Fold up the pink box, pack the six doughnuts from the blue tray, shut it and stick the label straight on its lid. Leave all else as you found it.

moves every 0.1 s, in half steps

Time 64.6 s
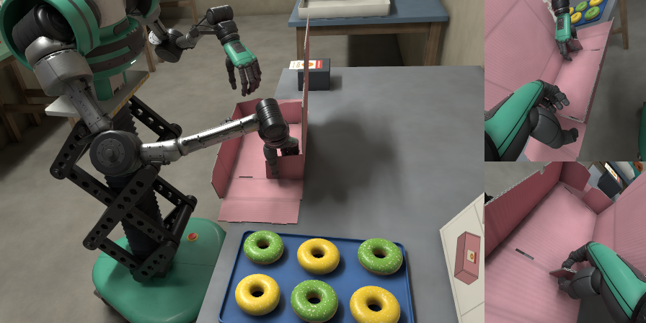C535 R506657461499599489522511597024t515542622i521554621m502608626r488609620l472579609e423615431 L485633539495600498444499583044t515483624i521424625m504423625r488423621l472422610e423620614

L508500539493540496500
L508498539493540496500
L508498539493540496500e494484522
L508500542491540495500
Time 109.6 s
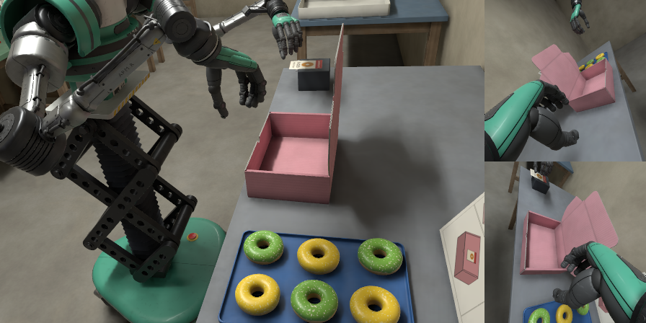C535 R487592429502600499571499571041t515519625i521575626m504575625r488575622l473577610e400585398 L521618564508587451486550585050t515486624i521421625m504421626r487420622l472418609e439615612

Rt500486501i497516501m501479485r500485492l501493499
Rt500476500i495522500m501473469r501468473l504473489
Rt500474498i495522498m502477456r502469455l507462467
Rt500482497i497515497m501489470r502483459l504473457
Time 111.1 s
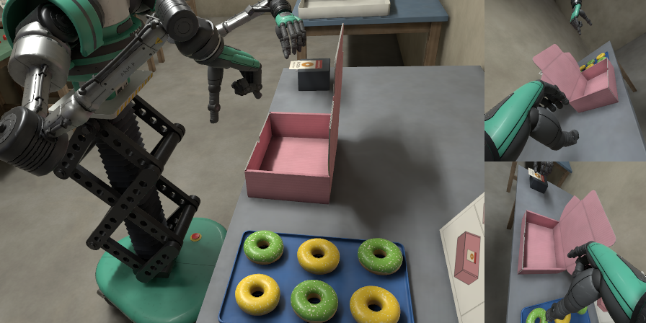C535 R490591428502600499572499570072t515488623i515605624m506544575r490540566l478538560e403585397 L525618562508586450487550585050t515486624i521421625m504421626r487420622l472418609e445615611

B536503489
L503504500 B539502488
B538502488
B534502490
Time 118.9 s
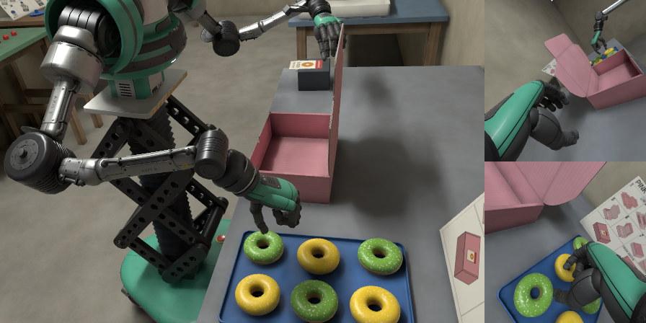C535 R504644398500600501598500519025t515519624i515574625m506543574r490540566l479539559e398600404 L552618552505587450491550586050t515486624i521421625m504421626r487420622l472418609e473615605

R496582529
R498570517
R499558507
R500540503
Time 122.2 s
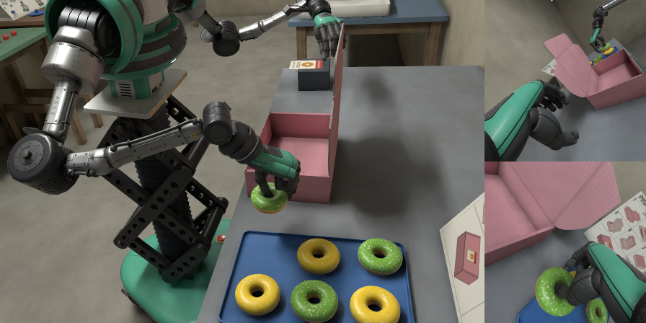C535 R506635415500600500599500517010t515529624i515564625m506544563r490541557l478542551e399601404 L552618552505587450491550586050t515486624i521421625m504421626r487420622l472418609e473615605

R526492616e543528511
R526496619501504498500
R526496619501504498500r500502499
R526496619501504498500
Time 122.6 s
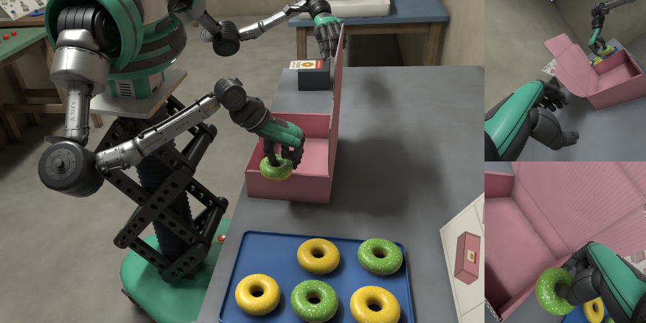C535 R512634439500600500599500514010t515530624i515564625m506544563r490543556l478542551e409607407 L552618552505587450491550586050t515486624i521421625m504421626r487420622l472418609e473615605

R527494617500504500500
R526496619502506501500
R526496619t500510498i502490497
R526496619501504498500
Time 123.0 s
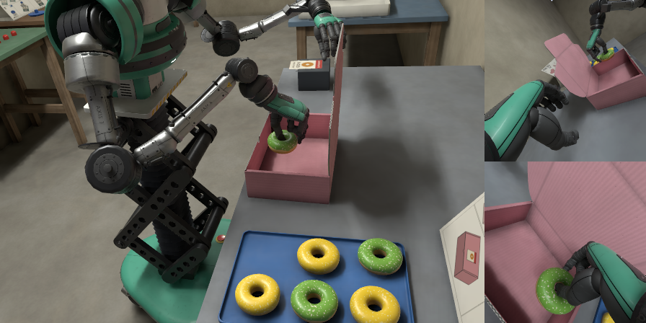C535 R517633463499600500599501511010t515530624i516564625m506545563r490543556l478542551e424616417 L552618552505587450491550586050t515486624i521421625m504421626r487420622l472418609e473615605

R527496617501504498500
R526496619501504498500
R526502616500504500500
R526514613500504500500t501508498i501492498m500501499
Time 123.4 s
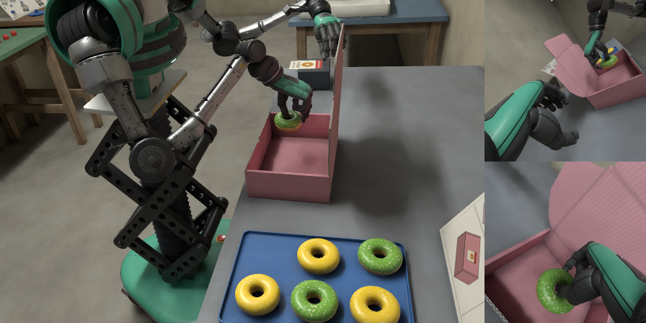C535 R522632487499600500600501508009t515530624i516564625m506545563r490543556l478542551e439621432 L552618552505587450491550586050t515486624i521421625m504421626r487420622l472418609e473615605

R520542592t501510498i501491498
R512576559t501510497
R506598527t501511497i501490497
R502598510
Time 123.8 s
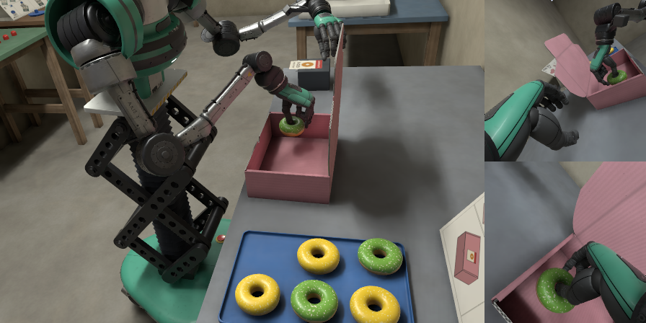C535 R525647498499600500600501507009t515530624i515564625m506545562r490543556l478542551e441624441 L552618552505587450491550586050t515486624i521421625m504421626r487420622l472418609e473615605

R500582503
R498562499
R498540499
hold
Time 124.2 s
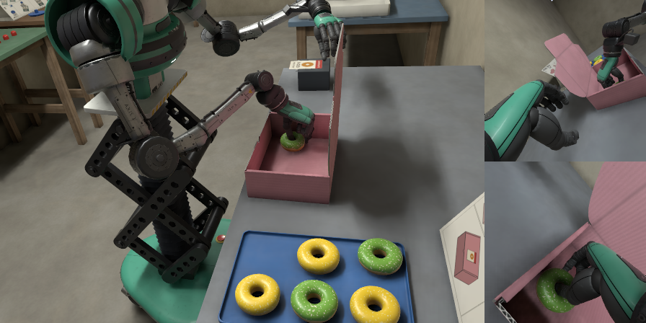C535 R525658499500600500600500507009t515530624i515563625m506545562r490543556l478542551e437626441 L552618552505587450491550586050t515486624i521421625m504421626r487420622l472418609e473615605

R498506499t501507498i501493498
R498502499500502500500t501504499i500496499m500499502r500499501
Rm500499503r500499502l501499502
Rm500499503r500499503
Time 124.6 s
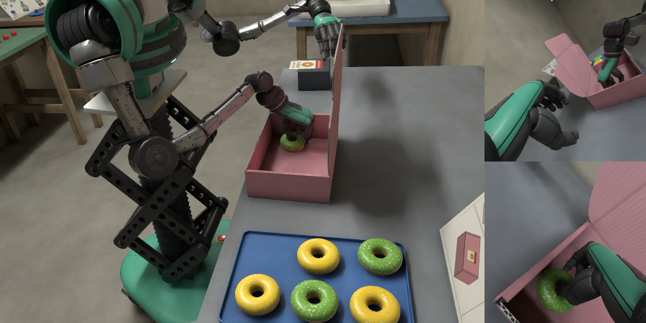C535 R525658499500600500600500507010t515530624i515564625m506544564r490542557l479541552e437626441 L552618552505587450491550586050t515486624i521421625m504421626r487420622l472418609e473615605

Rt501503499i501497499r500500501
Rt500501500i500499500m500500499r500500499l500501499
Rt500499500i500501500l500500499
Rt500499500l500500499
Rt500498500i500502500l500500499
Rt500498500i500502500
Rt500494500i500505500m500500501r500500501l500500501
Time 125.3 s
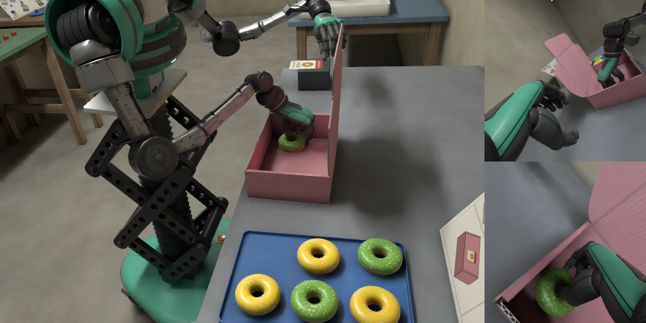C535 R525658499500600500600500507014t515527624i515567625m506544564r490542557l478541551e437626441 L552618552505587450491550586050t515486624i521421625m504421626r487420622l472418609e473615605

Rt500492500i500508500m500499505r500499502l500500503
Ri500506500m500499507r500499506l500499503
Rm500499507r500500504l501498505
Rt500498500m500500505r500500503
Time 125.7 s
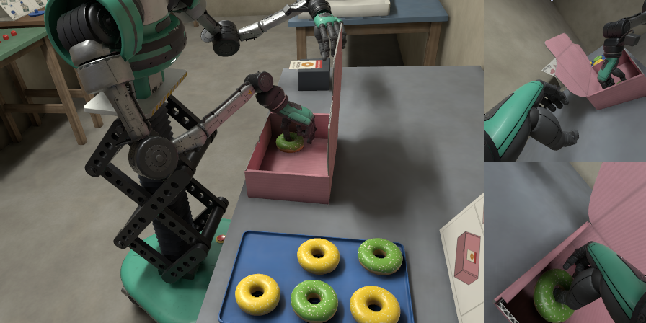C535 R525658499500600500600500507024t515520624i515574625m506543571r490541562l478539556e437626441 L552618552505587450491550586050t515486624i521421625m504421626r487420622l472418609e473615605

Rm500501503r500500502l500500503
R500496500m500501502r500500502l500500502
R498466499r500500502
R498432499r500500502
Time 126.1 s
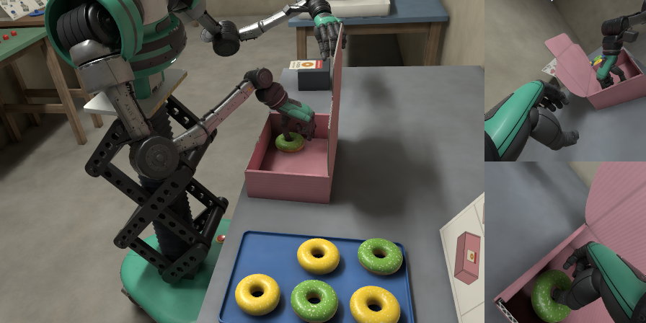C535 R524653499500600500600500506025t515519624i515574625m506544574r490541564l478539559e437626441 L552618552505587450491550586050t515486624i521421625m504421626r487420622l472418609e473615605

R498404499l501500501
R497398495r500499501
R491414465r500499501e521484476
R484440427500498500500
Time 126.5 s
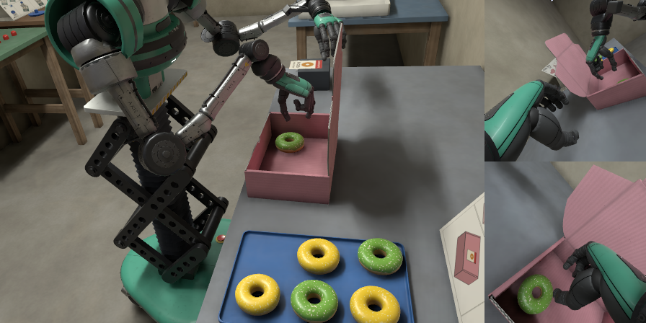C535 R523635494500600500600500507025t515519624i515574625m506544574r490540566l479539559e442623440 L552618552505586450491550586050t515486624i521421625m504421626r487420622l472418609e473615605

R481470398
R477492384499496502500
R477502381
R478502382
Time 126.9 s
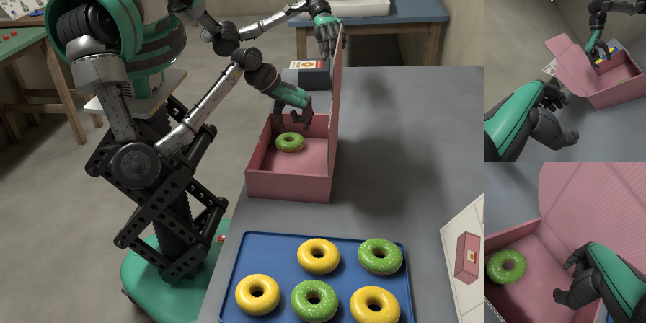C535 R519632471500600500600500509025t515519624i515574625m506544574r490540566l479539560e433620426 L552618552505586450491550586050t515486624i521421625m504421626r487420622l472418609e473615605

R477502384500498500500
R477500384500496500500
R478500382
R478502382499498502500
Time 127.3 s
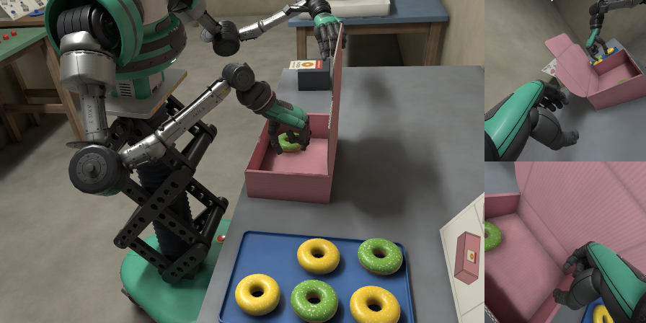C535 R515632448500600500599500510025t515519624i515574625m506544574r490540566l479539560e419613413 L552618552505586450491550586050t515486624i521421625m504421626r487420622l472418609e473615605

R478504382499498502500
R478502382500496500500
R485502383
R497502385500498500500
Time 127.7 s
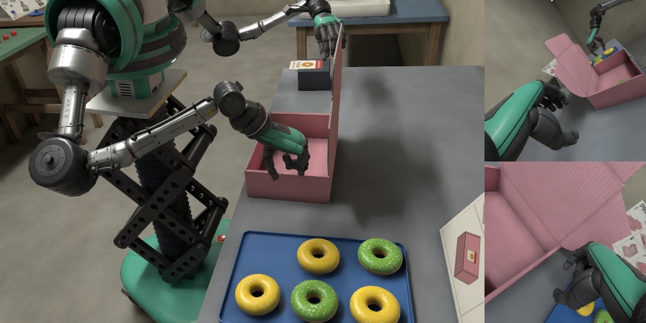C535 R511632424500600501599500512025t515519624i515574625m506544574r490540566l479539560e407604405 L552618552505586450491550586050t515486624i521421625m504421626r487420622l472418609e473615605

R527506393499496502500
R557510401
R579512413498496499500
R588514421498496499500
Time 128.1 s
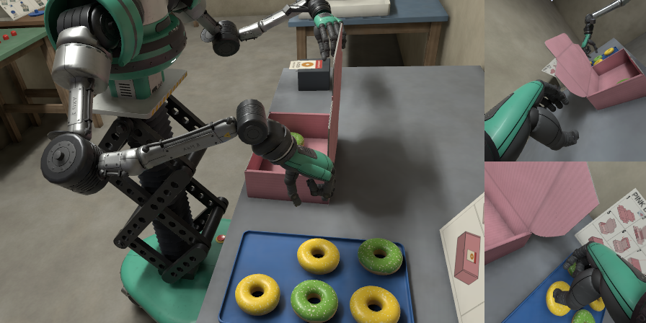C535 R523634404500600500599500515025t515519624i515574625m506544574r490540566l479539560e415602402 L552618552505587450491550586050t515486624i521421625m504421626r487420622l472418609e473615605

R592514426500496500500
R592514426500496500500
R584512432
R570512445497496497500
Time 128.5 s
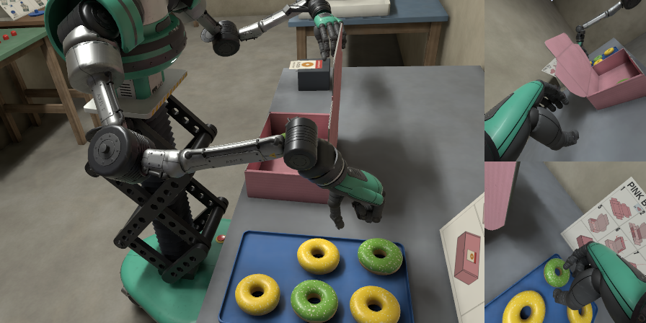C535 R541636390499600501598501518025t515519624i515574625m506544574r490540566l479539560e436600405 L552618552505587450491550586050t515486624i521421625m504421626r487420622l472418609e473615605

R543508469497498497500
R518504489
R503502500
hold
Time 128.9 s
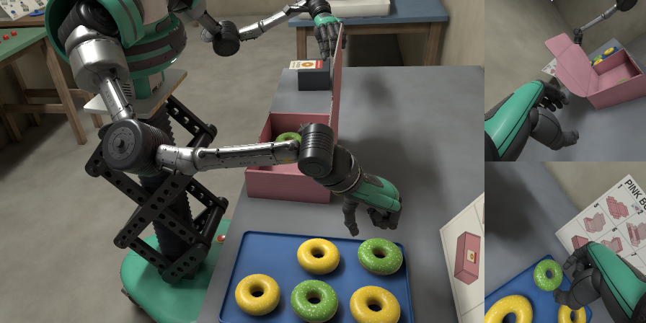C535 R545637387500600500598500519025t515519624i515574625m506544574r490540566l479539560e443598407 L552618552505587450491550586050t515486624i521421625m504421626r487420622l472418609e473615605

hold
hold
R503540500
R504576501
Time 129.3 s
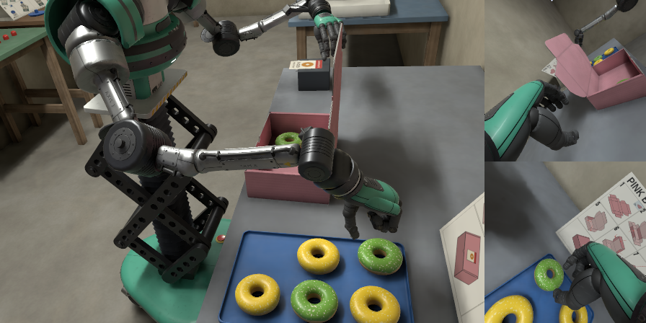C535 R545641387500600500598500519025t515519624i515574625m506544574r490540566l479539560e443599407 L552618552505587450491550586050t515486624i521421625m504421626r487420622l472418609e473615605

R503590503
R503574500500500500500
R500562500
R500548500
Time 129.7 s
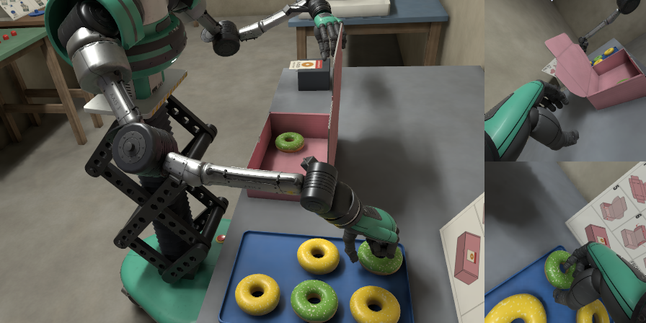C535 R545656387500600500598500519025t515519624i515574625m506544574r490540566l479539560e445602411 L552618552505587450491550586050t515486624i521421625m504421626r487420622l472418609e473615605

R500528500
R500510500
R500504500
hold
Ri500501500
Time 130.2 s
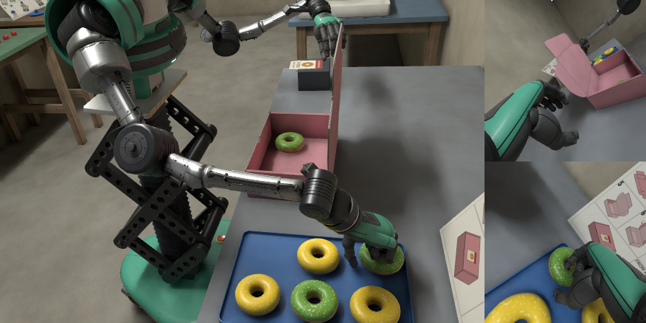C535 R545658387500600500598500519025t515519624i515574625m506544574r490540566l479539560e445603412 L552618552505587450491550586050t515486624i521421625m504421626r487420622l472418609e473615605

Rt501505500i500496500
Rt501511500i500490500
Rt500511500i500489500
Rt500510500i501489500
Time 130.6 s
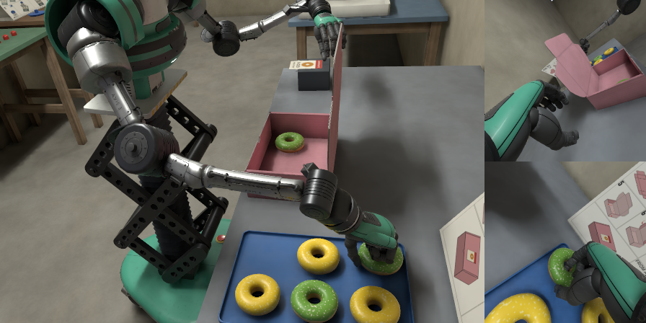C535 R545658387500600500598500519013t515527625i515567626m506544574r490540566l479539560e445603412 L552618552505587450491550586050t515486624i521421625m504421626r487420622l472418609e473615605

Rt500502499i500497499
Rt501506498i501494498m500500497r500500498l500500498
Rt501510497i501491497r500500497
Rm500500497l501500497
Rt501511497i502489497m500500497r500500497
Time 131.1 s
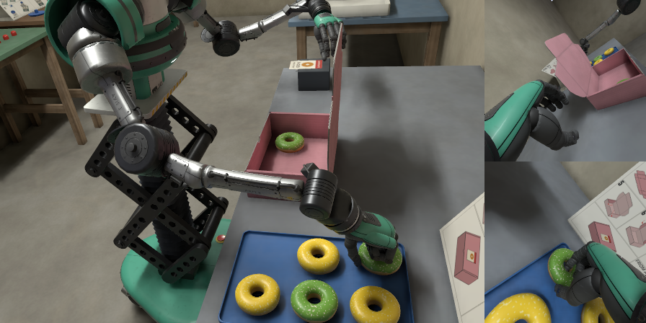C535 R545658387500600500598500519012t515528624i515566625m506544571r490540563l479539557e445603412 L552618552505587450491550586050t515486624i521421625m504421626r487420622l472418609e473615605

Rm500500497r500500497l501500498
R500484500i501489497m500500497r500500497l500500498
R500452500m500500497r500500497l500500498
R496422499
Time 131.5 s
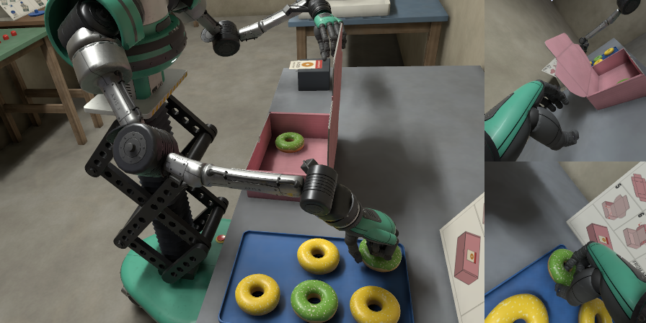C535 R545654387500600500598500519010t516529624i515565625m507544567r491540560l479539555e444602411 L552618552505587450491550586050t515486624i521421625m504421626r487420622l472418609e473615605

R489408501m500500497r500501497l500501498
R466414505
R437430511m500500497l500501498
R407452514
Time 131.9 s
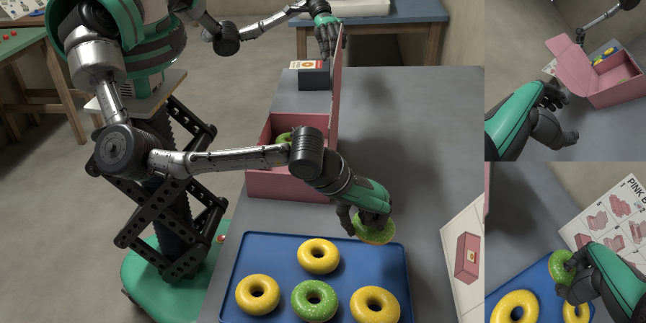C535 R539637388500600499598500519010t516530624i515565625m507544564r491541557l479540552e436600405 L552618552505586450491550586050t515486624i521421625m504421626r487420622l472418609e473615605

R389470517m500501499r499501499l500501499
R386482527
R392490547
R411494574502498501500t500509498r500502499
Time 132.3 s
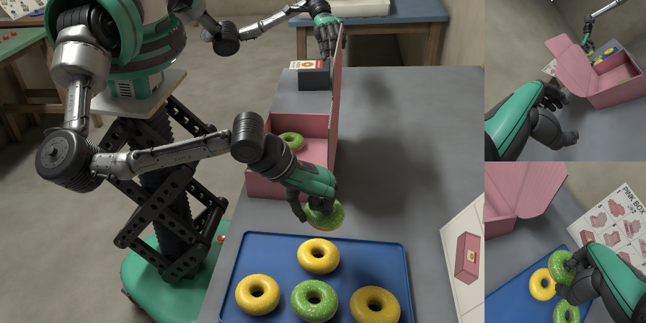C535 R517632393501600499598499518010t516530623i515564625m507545563r490542557l478541551e412598400 L552618552505586450491550586050t515486624i521421625m504421626r487420622l472418609e473615605

R434498596
R456502610
R472504617
R491504620
